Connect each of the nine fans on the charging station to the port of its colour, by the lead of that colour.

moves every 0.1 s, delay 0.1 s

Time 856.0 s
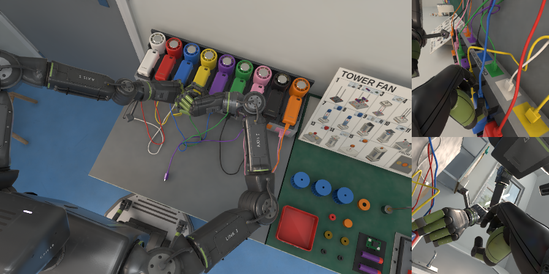C572 R481683348426503567433500426010t517529606i518565608m507544574r490540566l479539560e537693263 L476714367527562573409493540002t516466607i518442608m507455562r490457556l478458551e378639336

L499499502
hold
R498500498500501499500t500501500i500499500
R496506491500506496500 Lt502485492i504516489
R493513482500512493500
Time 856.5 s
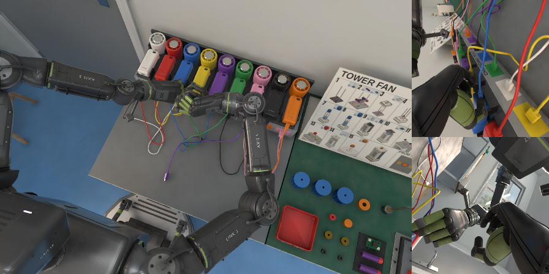C572 R480684347429505570430502429009t517530606i518564608m507544574r490540566l479539560e539693259 L476714367527563573409493540002t516466606i518442608m507455562r490457556l478458551e378639336

R490519474501516491500t500503499i500497499m500500499r500500499l500500499
R487523473501518489500t500501500i500499500m499500500r499500500l501500500
R484524482501517489500t500502499i500497499r500500499l500500499
R482523493501515491500t500499500i500500501m500500501r500500501l500500501e508492482
R484520502501512493500t500502499i500497499m500500499r500500499l500500499
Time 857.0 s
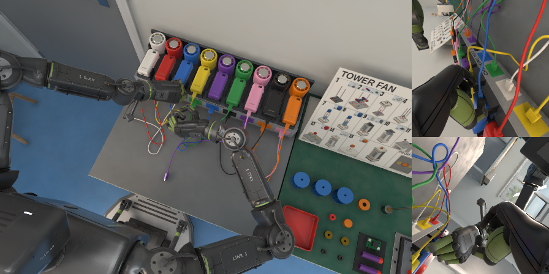C572 R474697337456515589413517454006t517532606i518562607m506543574r490540566l479539559e547692240 L476714367527562573409493540002t516466606i518443608m507455562r490457556l478458551e378639336

R487516507500510494500t500500501i500500501m500500501r500500501l500500501
R487515508500510495500
R486515508500509495500t500499501i500501500m500500501
R487515507500508495500l501500500
R489513506500508495500
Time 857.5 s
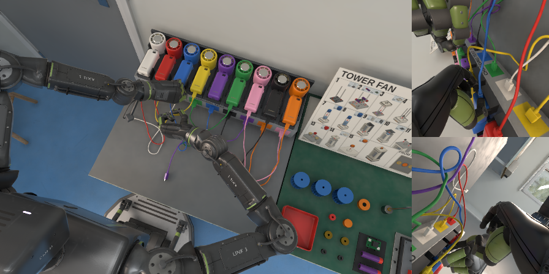C572 R468706342474518595408527470006t517532606i518563608m506543574r490540567l478539560e547689244 L476714367527563573409493540002t516466606i518443608m507455562r490457556l478458551e378639336

R493507504
R497501501
hold
hold
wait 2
R500503505
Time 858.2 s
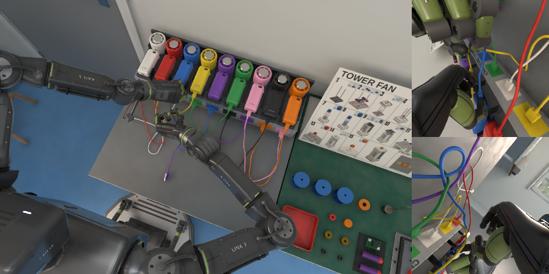C572 R467708343479518596408529474006t517532606i518563608m506543574r490540567l479539560e547688246 L476714367527562573409493540002t516466606i518443608m507455562r490457556l478458551e378639336

R501506511
R500508512
R500507510
R500507508
R500506507
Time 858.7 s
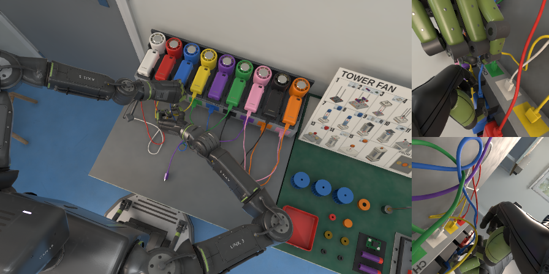C572 R468712348479518596408529474006t517532606i518563608m506543574r490540567l479539560e545691250 L476714367527562573409493540002t516466606i518443608m507455562r490457556l478458551e378639336

hold
hold
R499499499
Rt500505500i500495500
hold
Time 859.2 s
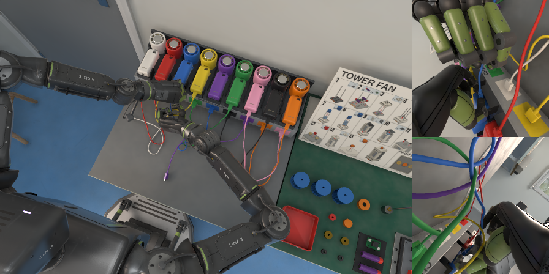C572 R468714350479518596408529474005t517533607i518562608m506543574r490540567l479539560e544692250 L476714367527562573409493540002t516466606i518443608m507455562r490457556l478458551e378639336

hold
Ri500495500
hold
Rt500496500i500495500
Ri501495500
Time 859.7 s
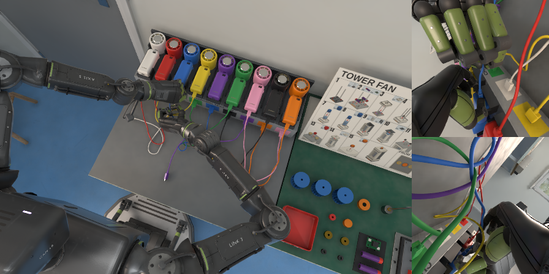C572 R468714350479518596408529474000t517536607i519555608m506543574r490540567l479539560e544692250 L476714367527562573409493540002t516466606i518443608m507455562r490457556l478458551e378639336

Ri501495499
Ri501495499
Rt500501499i500499499
Rt500505498i500497498m500500499r500500498l500500499
Rt501509497i501494496m500500497r500500497l500500497
Rt501509496i502493495r500500497
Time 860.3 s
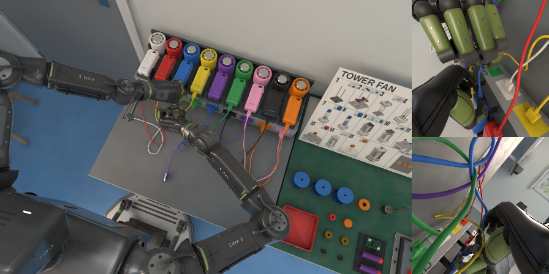C572 R468714350479518596408529474000t517535606i519550607m506543574r490540566l479539559e544692250 L476714367527562573409493540002t516466606i518443608m507455562r490457556l478458551e378639336

Rt501509496i502492495m500500497r500500497l501500497
Rt501509496m500500497r500500497
R499499500m500500497r500500497l501501498
R498499501m500500497r500500497l500500498 L499499500
R497499501t501509496m500500497l500500498 Lt501492497i502509495
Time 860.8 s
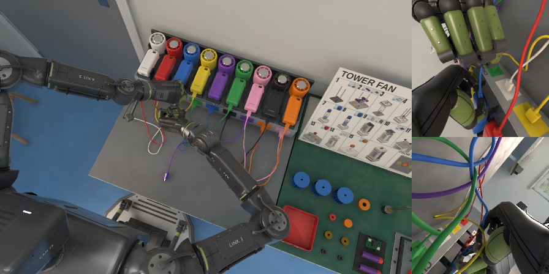C572 R468714350479518596408529474000t518536606i520549607m506543569r490540561l479540555e544692251 L476714367527562573409493540002t516466606i518443608m507455562r490457556l478458551e378639336

Rm500500497r500501497l500500498 Lt500500499i500501500
Rm500500497l500501498 Lt500502500i500498500
Rm500500497r500501498l500501498 Lt500504500i499496500
Rm500501498r500501498
Rl500501499
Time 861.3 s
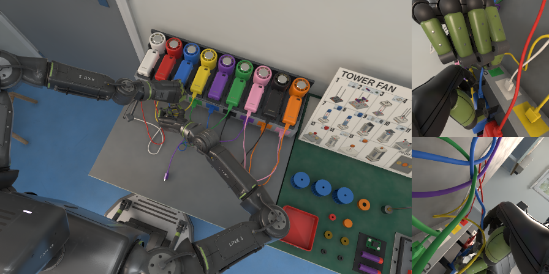C572 R467714350479518596408529474000t518536606i520549607m506543564r490541558l479540552e544692251 L476714367527562573409493540005t517468606i518441608m507455562r490457556l478458551e377639336

Rm500501499r499501499 L499500497499499499500t500499500i500498500m500501504r500502503l500501503
Rm500501499r499502499 L498500495498497498500t501498500m500502507r500501503
L497500495497496497500m500502507r500502506l501503504
L496501496497496497500m500500506l501502503
L497501497m500500505r500501504l501500502
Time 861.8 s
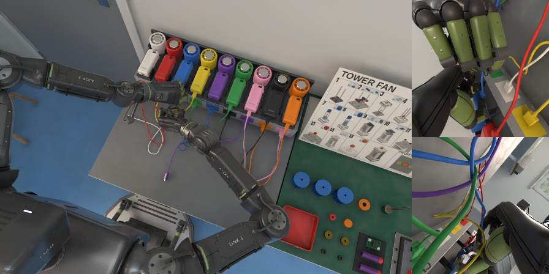C572 R467714350479518596408529474000t518536606i520549607m506545563r490543556l478541551e544692251 L475714366526564572407497536006t517469606i518437608m507457569r490459561l478461555e375642337

L498500497500499499500r500501503l501500502
L499499499500500499500r500500502
Lm500499501r500500502l500500502
Ll500500502
L499499499
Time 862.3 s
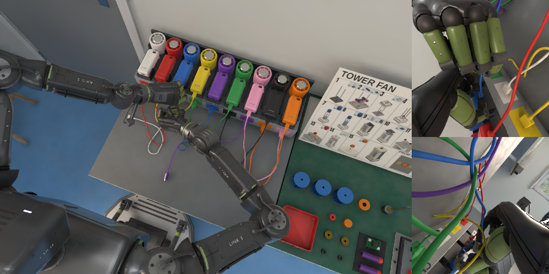C572 R467714350479518596408529474000t518536606i520549607m506545563r490543556l478541551e544692251 L475715365526564572406499535006t517468606i518437608m507457574r490460565l479461558e375643338

hold
L498499498498498499500
L497500498496497497500
L497501498495497496500
L497501498495497497500
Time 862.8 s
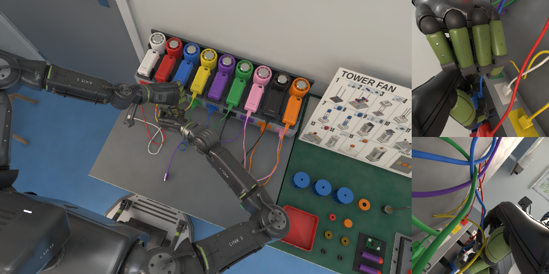C572 R467714350479518596408529474000t518536606i520549607m506545563r490543556l478541551e544692251 L474715365525567570405503532006t517468606i518437608m507456574r490460566l479461559e373645338

L498500498
L499500499500499499500
L499499499
Lt500496500i500505500
hold
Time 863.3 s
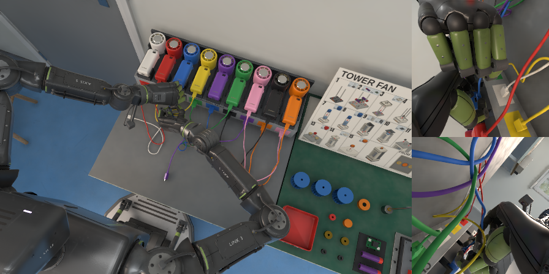C572 R467714350479518596408529474000t518536606i520549607m506545563r490543556l478541551e544692251 L474716364525568569405506529006t517468606i518437608m507456574r490460566l479461559e372647338

Lt500496500i501506500
Lt500500499i500503498
Lt501494496i502508495m500500498r500500498l500499499
Lt502488492i503513491m500500497r500500497l501500497
Lt502486492i503513491m500500497l501499497
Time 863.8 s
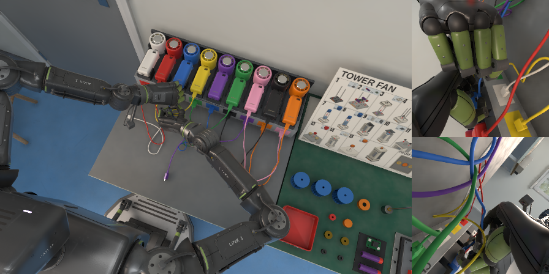C572 R467714350479518596408529474000t518536606i520549607m506545563r490543556l478541551e544692251 L474716364525568569405506529002t518466606i519442608m507456573r490460565l478461558e372647338

Lt502485493i502515491m500500497r500500497
Lm500500497r500500497l501499498
Lm500500497l500500498
Lm500500497r500500497l500500498
hold
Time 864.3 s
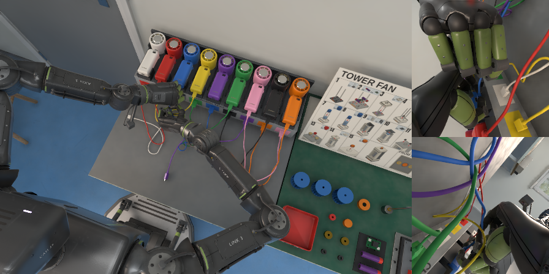C572 R467714350479518596408529474000t518536606i520549607m506545563r490543556l478541551e544692251 L474716364525568569405506529001t518465606i518442608m507456567r490460560l479460554e372647338

Lt501485491m500500497r500499497l500499498
hold
Lm500500497r500499498l500499498
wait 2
Lm500499499r500499499
hold
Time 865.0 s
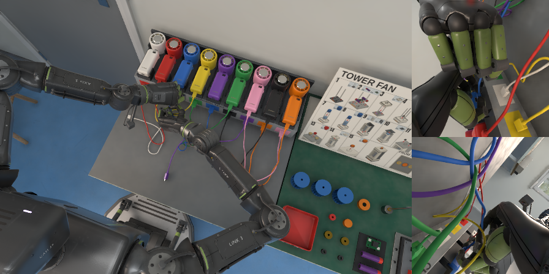C572 R467714350479518596408529474000t518536606i520549607m506545563r490543556l478541551e544692251 L474716364525568569405506529002t518465606i518442608m507455562r490458556l478459551e372647338

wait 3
Rt501507496i501494496m500500501r500500501
Rt500503499i500502499m500501504r500499504l501499504
Rt500498500i498510501m500499506r500498508l501498507
Rt500496501i498512502m500498509r500498505
Rt500495501i498511501m500499508r500500502l500499504
Ri499505500m500499504r500500502
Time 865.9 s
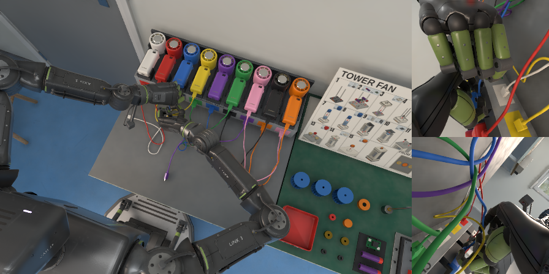C572 R467714350479518596408529474002t518534606i519559608m506544571r490541563l479539558e544692251 L474716364525568569405506529002t518465606i518442608m507455562r490458556l478459551e372647338

Rt500499500i499501500m500500502l500500502
Rr500500502
R499495495r500500502
R499489489t500499500i500501500
R502483484500498501500r500499501
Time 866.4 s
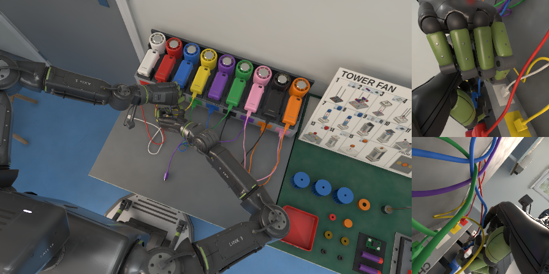C572 R467713349479518596408529474006t517532606i518562608m507543574r490541565l478539560e544691251 L474716364525568569405506529002t518465606i518442608m507455562r490458556l478459551e372647338

R506478481500495503500t500499500
R512474480500491505500t500498500i500501500
R518470481500486507500
R521467487500482510500t500498500i500501499 L499499498501501501500
R521466496500480512500 L499498496502503502500
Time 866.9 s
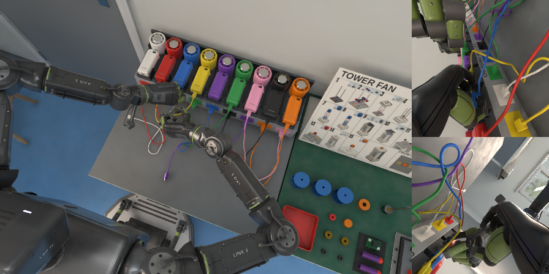C572 R473699339461516591411521458009t517530606i518564608m507543574r490540566l478539560e548690240 L474716364525568569405506529002t518465606i518442608m507455562r490458556l478459551e372646338

R518467509500479513500i500501500 L500497496504506502500
R513471522499479512500 L500496497506508503500
R508478526499483510500 L500497498505507503500
R504484522499487508500
R501490512500492504500
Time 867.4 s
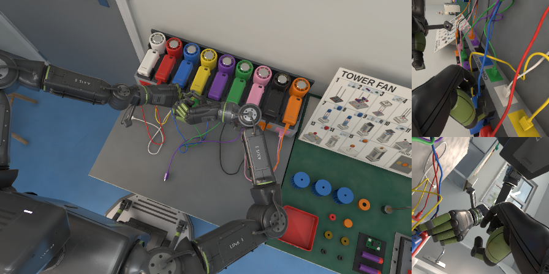C572 R481684346430505571429502429010t517529606i518565608m507543574r490540566l478539560e540692260 L474715363530564571408498540002t518465606i518442609m507455562r490458556l478459551e373643338

R499495504
R499498500500500500500
hold
L499499500
L498499501501500498500
